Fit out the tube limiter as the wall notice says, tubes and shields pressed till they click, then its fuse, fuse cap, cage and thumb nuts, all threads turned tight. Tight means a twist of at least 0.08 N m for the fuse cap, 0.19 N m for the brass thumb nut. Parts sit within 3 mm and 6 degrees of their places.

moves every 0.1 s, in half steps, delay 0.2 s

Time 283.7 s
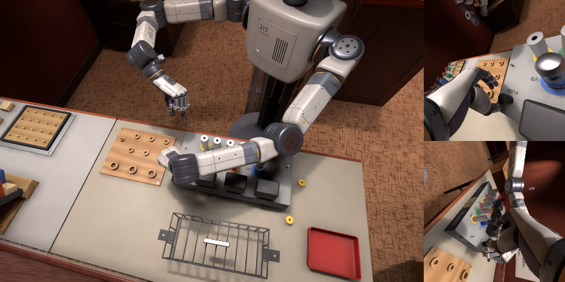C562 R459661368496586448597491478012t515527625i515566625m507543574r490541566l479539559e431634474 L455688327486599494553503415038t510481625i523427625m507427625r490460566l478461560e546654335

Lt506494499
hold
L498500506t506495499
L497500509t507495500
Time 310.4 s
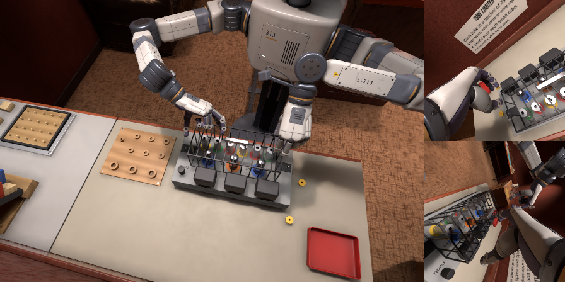C562 R491651337513586450599491510096t515488623i523606624m506606625r490541566l479539559e431630428 L549645326500600498517502599027t515475625i523432625m506432625r490460566l479461560e635601332

B500500583
B500500580
B500500575
B500500569
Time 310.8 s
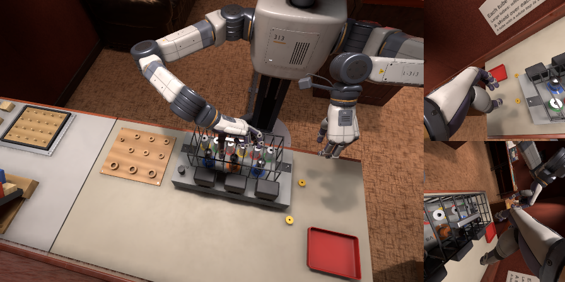C562 R519651322524586454594491533096t515488623i523606624m506606625r490541566l479539559e440630396 L578645324500600498493502600027t515475625i523432625m506432625r490460566l479461560e660601351

B500500561
B500500552
B501500542
B501500532
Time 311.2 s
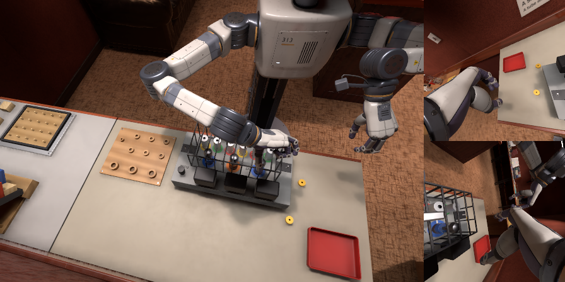C562 R543651315532586459586492549096t515488623i523606624m506606625r490541566l479539559e451630374 L601645328501600498476502597027t515475625i523432625m506432625r490460566l479461560e677601369

B500500520
hold
hold
hold
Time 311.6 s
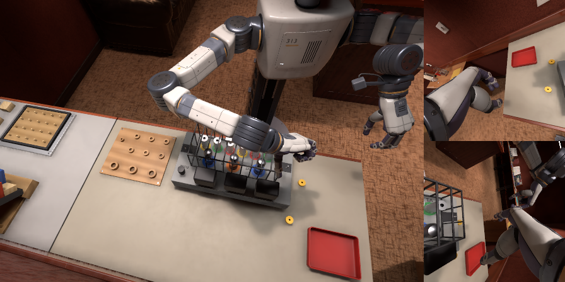C562 R552651313534586461583492555096t515488623i523606624m506606625r490541566l479539559e456630366 L609645330501600498469502595027t515475625i523432625m506432625r490460566l479461560e682601376

hold
L501500498
hold
hold
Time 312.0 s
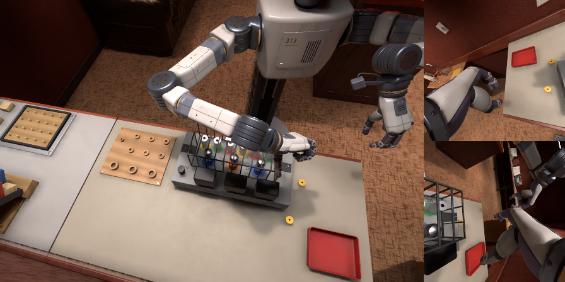C562 R551651313534586461583491555096t515488623i523606624m506606625r490541566l479539559e456630366 L608645330501600498470502595027t515475625i523432625m506432625r490460566l479461560e681601375

hold
hold
hold
hold
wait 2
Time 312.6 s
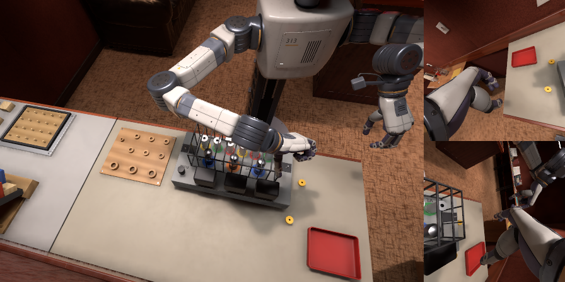C562 R551651314534586461583491555096t515488623i523606624m506606625r490541566l479539559e456630366 L608645330501600498470502595027t515475625i523432625m506432625r490460566l479461560e681601375

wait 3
Re497490501
Re496472505 Le502500501
Re493458508
Re495448509
Re497452508
Re499450508
